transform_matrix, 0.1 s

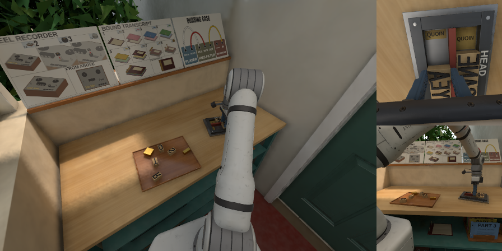R 610 -325 52, 1 -1 -100, 99 -12 1, 41. Base. Camera 1 123 695, 69 -24 -68, -33 -94 0
matrix: 0.124 0.992 0.006 0.610 0.992 -0.124 -0.005 -0.325 -0.004 0.006 -1.000 0.052; gripper: 0.041
base: 0.000 0.000 0.000

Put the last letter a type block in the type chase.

matrix: 0.124 0.992 0.004 0.610 0.992 -0.124 -0.004 -0.327 -0.004 0.005 -1.000 0.045; gripper: 0.035
